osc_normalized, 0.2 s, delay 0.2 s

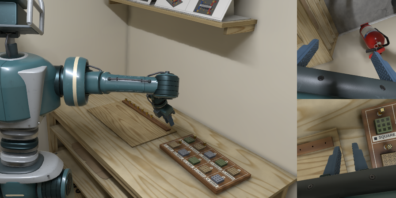R 297 -607 973, 25 -42 -87, -86 -51 0, 24. L 316 156 1373, 0 0 -100, 0 100 0, 110. Base. Camera -1032 -379 1688, 91 -8 -41, -7 -100 5

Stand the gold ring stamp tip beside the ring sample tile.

[0.262, 0.125, 0.002, 0.000, 0.000, 0.000, 0.56, 0.000, 0.000, 0.000, 0.000, 0.000, 0.000, -1.00, 0.000, 0.000, 0.000]
